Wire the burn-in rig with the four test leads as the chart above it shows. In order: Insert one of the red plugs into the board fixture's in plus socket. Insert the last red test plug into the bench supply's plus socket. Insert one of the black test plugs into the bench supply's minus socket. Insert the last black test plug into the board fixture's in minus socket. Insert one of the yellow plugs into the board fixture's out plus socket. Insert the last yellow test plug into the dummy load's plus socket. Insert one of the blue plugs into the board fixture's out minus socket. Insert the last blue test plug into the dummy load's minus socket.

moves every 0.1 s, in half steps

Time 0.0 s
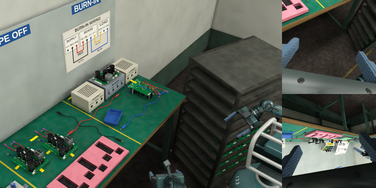C539 R637782534422558475536508407110e747767518 L544782459488559580599501513110e537808369

hold
R500496500 L500496500
R500488500e500488500 L500488500e500488500
R500476500e500474500 L500476500e502476499
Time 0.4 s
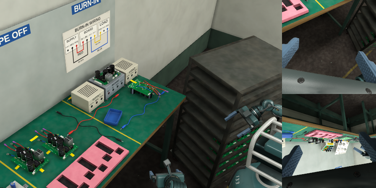C539 R637780534422558475536508407110e747766518 L544781459488559580599501513110e536806369

R500466500e502462499 L500466500e502464499
R500456500e500460500 L500456500e498456501
R500446500e498458504 L500446500e494448505
R500446500e500456503 L500448500e495448504
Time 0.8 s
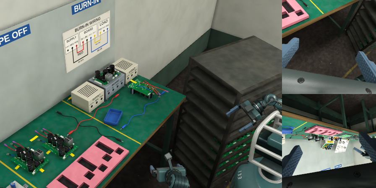C539 R637771534422558475536508407110e747758519 L544772459488559580599501513110e536797369

R500456500e500458500 L500456500e500456500
R500456500e500456500 L500454500e500456500
R500454500e500454500 L500454500e500454500
R500460500e500454500 L500460500e502458499
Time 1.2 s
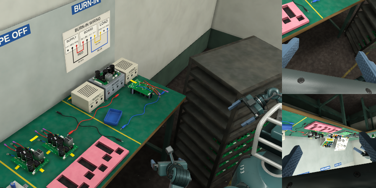C539 R637761534422558475536508407110e747748519 L544762459488559580599501513110e536787369

R500460500e500456500 L500460500e502460499
R500456500e500456500 L500454500e498456501
R500456500e500456500 L500456500e500456500
R500458500e500458500 L500458500e500458500
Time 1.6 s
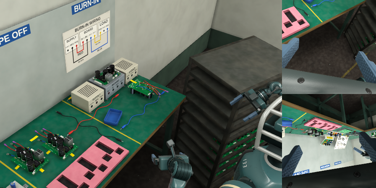C539 R637751534422558475536508407110e747739519 L544752459488559580599501513110e536778369

R500458500e500458500 L500460500e502460499
R500458500e500456500 L500458500e502458499
R500456500e500456500 L500456500e500456500
R500456500e500456500 L500456500e500456500
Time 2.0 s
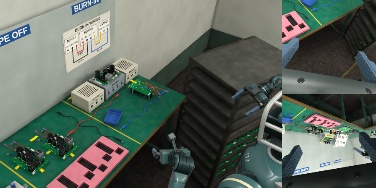C539 R637742534422558475536508407110e747730519 L544742459488559580599501513110e536769369

R500460500e500456500 L500460500e502458499
R500470500e502456496 L500468500e506466495
R500478500e502466496 L500478500e506478498
Le503492498
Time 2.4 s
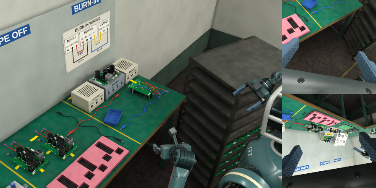C539 R637736534422558475536508407110e747721518 L544736459488559580599501513110e537762369

hold
hold
hold
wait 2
B502499503
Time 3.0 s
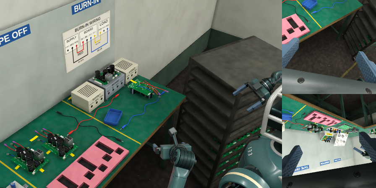C539 R637736534422558475536508407110e747721518 L544737459488559580599501513110e537762369

B505497510
B508494517
B511491524
B515489531
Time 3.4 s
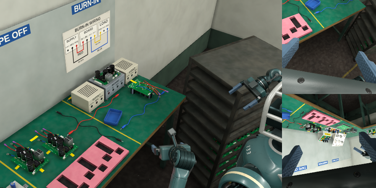C539 R632736537423558472540508409110e742721526 L542736457485559579598501518110e539762367

B519487538
B522485544
B525483550
B527481556
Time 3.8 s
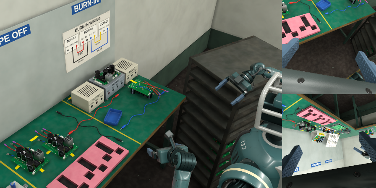C539 R618736544427558464550508414110e727721548 L537736455476559577596501528110e545762364

B530479561
B532478566
B535477571
B537476573
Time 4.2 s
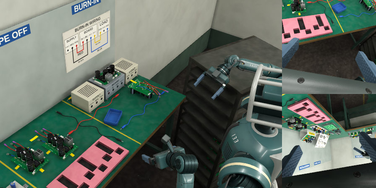C539 R590736552436558449567508426110e699721576 L530736448461559570588501548110e555762361

B540475578
B540474580
B541473583
B542473585
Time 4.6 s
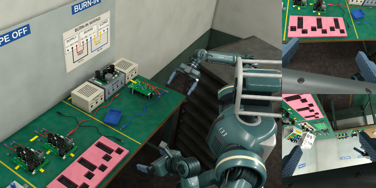C539 R557736554450558435582508444110e657721603 L523736438445559559574501567110e569762360

B543473585
R499500498 B544472587
B543472586
B542473584
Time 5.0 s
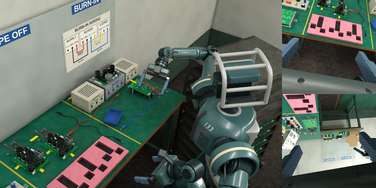C539 R522736547468558425594508467110e606721620 L518736427432559543554501584110e582762363

B542473584
B541474581
B540474580
B538475576
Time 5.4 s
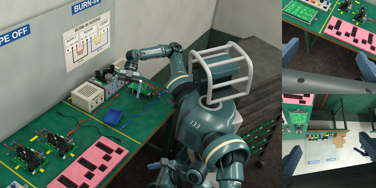C539 R491736533488558419599508491110e555721623 L517736415424559525532501595110e595762368

B536476573
B534478568
B532479565
B529480559
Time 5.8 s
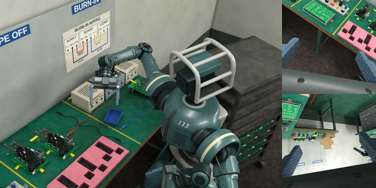C539 R471736517503558418599508509110e512721617 L518736406420559511514501599110e604762375

B526482554
B523484548
B521486542
B517488535
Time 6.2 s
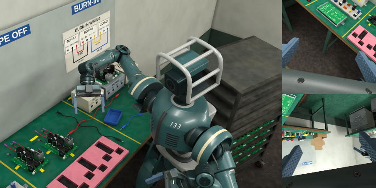C539 R457736501515558420597508524110e483721606 L520736398419559498499501600110e609762381

B513490528
B510492522
B507495514
B504497507
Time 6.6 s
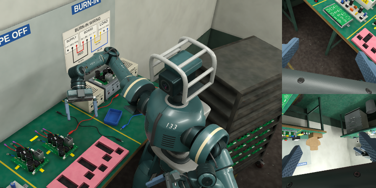C539 R450736491522558421594508532110e470721600 L522736395420559492491501600110e611762384

hold
hold
hold
hold
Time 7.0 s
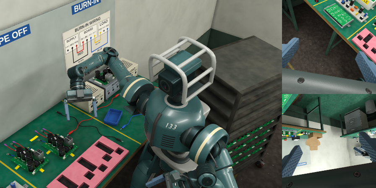C539 R450736491522558421594508532110e470721600 L522736395420559491490501600110e611761384

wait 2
R502498496499500498500
R505492486498502494500
R507488477494502489500
R510484470492504486500e483494488
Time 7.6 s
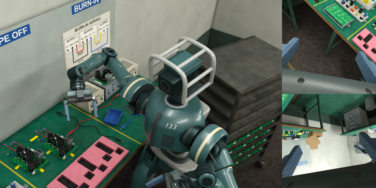C539 R450735489523556420595506531110e468721599 L522736395420559491490501600110e611761384

R512478463491506482500e480492487
R519472455489506476500e474496482
R521466449487506470500e467498477
R520464444485508464500e466506478
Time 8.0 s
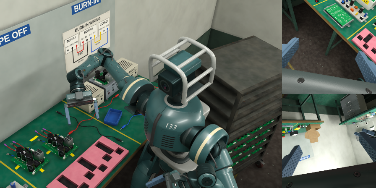C539 R453730481528546416596494528110e462720596 L522736395420559491490501600110e611762384

R520456441483508458500e462510474
R523452442482508451500e460514468
R520446441482510441500e460522468
R517442444482510433500e463528465
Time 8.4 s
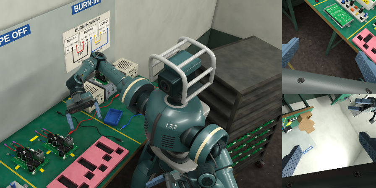C539 R459719467535521409588460525110e454723589 L522736394420559491490501600110e611761384

R508438448482510428500
R496436455482510421500
R482436463482510411500e470552465 Le500502500
R465444471482512405500e477564467
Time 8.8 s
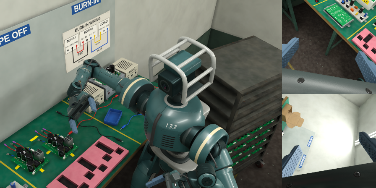C539 R458706458532489406555421528110e446732582 L522736394420559491490501600110e611761384

R443450481481512393500e484576469
R424462493480512389500e494582472
R406484506482512388500
R392506520481512383500
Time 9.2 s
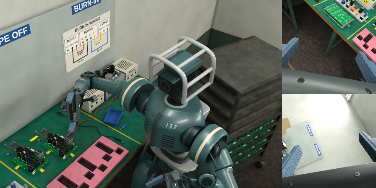C539 R446698456508463407494407536110e445748576 L522736394420559492490501600110e611761384

R376532532479514377500
R371560546477516379500e539588495
R372590563476520377500e554584504
R381616579474524378500e566578510
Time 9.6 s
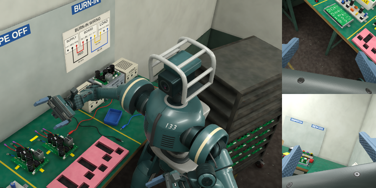C539 R419707464462462415430451553110e453767575 L522737394420559492490501600110e611762384

R395640593472528382500e577572514
R413660607471534384500e585566518
R439668620473538390500e590554522
R462676638475546393500e596542527
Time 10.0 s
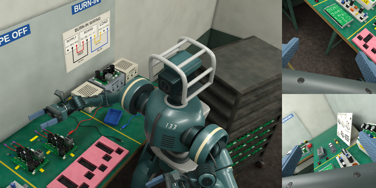C539 R398742488424503435440537571110e471780580 L522736394420559492490501600110e611762384

R484674653481552401500e598528528
R507660666490556412500e594514531
R527642676500556424500e590500532
R545618680507554434500e583490532
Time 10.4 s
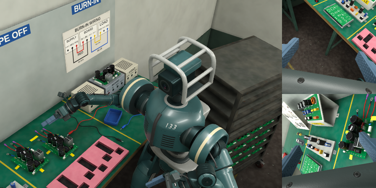C539 R398777523421550464506564577110e492784586 L522736394420559492490501600110e611761384

R560594673512550440500e573482529
R572572659512546447500e564478527
R583556650512544450500e562474525
R588538637511540456500e557472522
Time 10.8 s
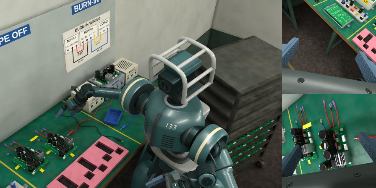C539 R412792554438578490551549571110e508779592 L522737395420559492490501600110e611762384

R585522616511536461500e550470519
R584512602510532467500e545470516
R577502587510528470500e539474515
R570496575509526475500e531476511
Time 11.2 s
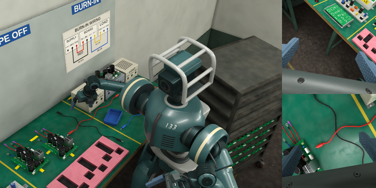C539 R430797578462592509578527557110e519773595 L522736395420559491490501600110e611762384

R560494558507522480500e527478509
R550494545505516484500
R537494532506512488500
R524494522504508492500
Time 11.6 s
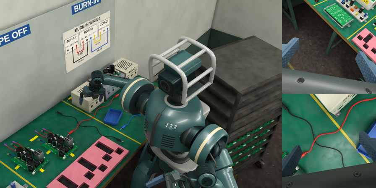C539 R444795591478596518589512544110e524769597 L522736395420559491490501600110e611761384

R510496510502504496500
hold
hold
R510504510499506498500
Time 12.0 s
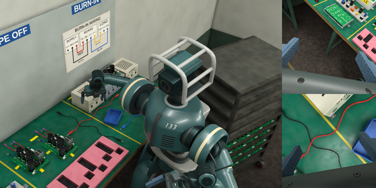C539 R445795592481596519590510543110e524769597 L522736395420559491490501600110e611761384

R524510524499516498493
R545520546499530496500
R562528564499542496491
R574534577499548496500e560500474
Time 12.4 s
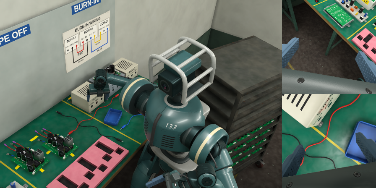C539 R454799601487597521597507524097e532770594 L522736394420559491490501600110e611761384

R581536582501552494495
R578536581502552493500
R571534576504550495495
R567534574506548495500
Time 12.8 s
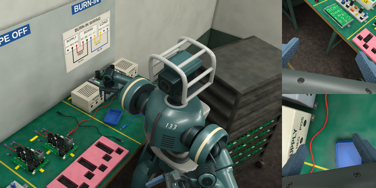C539 R470807618500597524599503486087e542771588 L522736394420559491490501600110e611761384

R562534574509546495496
R554534570509542495500
R547536565508538497500
R536536560506532495500
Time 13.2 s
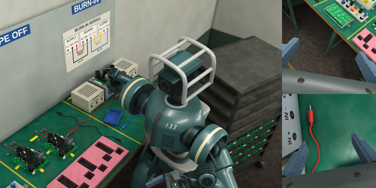C539 R482814632511595528590502456083e543772586 L522736395420559492490501600110e611761384

R526536556506526495500
R509530544506518495500
R499524528504510495500
R497514515
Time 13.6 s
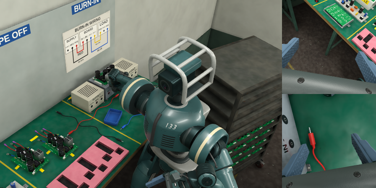C539 R486821642519594529582500443083e539774587 L522736395420559492490501600110e611761384

hold
R500500500500500500500
hold
hold
R499510506
